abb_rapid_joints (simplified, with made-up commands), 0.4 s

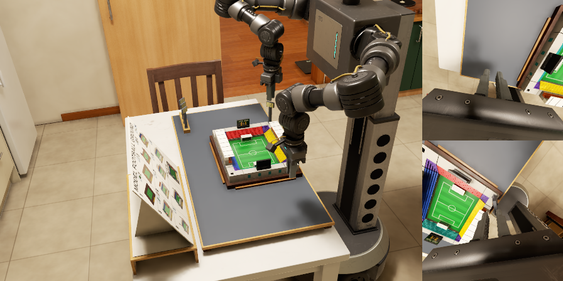R joints 101 7 -110 141 -70 -6 85, 313 -107 226, 0 -1 -100, -71 -71 0, 17. L joints 102 55 -122 125 -67 -7 -22, 402 358 187, 0 0 -100, 1 -100 0, 15. Torso joints 797. Base. Camera 860 1411 1090, -15 -82 -56, -97 22 -6
T_ROB_R: MoveAbsJ [101.5,6.8,-110.0,140.6,-69.7,-6.4,85.5], v10, fine, tool0;
T_ROB_R: g_MoveTo 16.7;
T_ROB_L: MoveAbsJ [101.6,54.6,-122.4,125.1,-67.3,-7.2,-22.4], v10, fine, tool0;
T_ROB_L: g_MoveTo 14.7;
Set_torso [796.9];
Set_base [0.0,0.0,0.0];

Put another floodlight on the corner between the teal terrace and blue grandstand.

T_ROB_R: MoveAbsJ [101.5,6.8,-109.9,140.6,-69.7,-6.4,85.5], v200, fine, tool0;
T_ROB_L: MoveAbsJ [101.7,54.7,-122.4,125.3,-67.4,-7.3,-22.3], v300, fine, tool0;
Set_base [0.0,0.0,10.2];
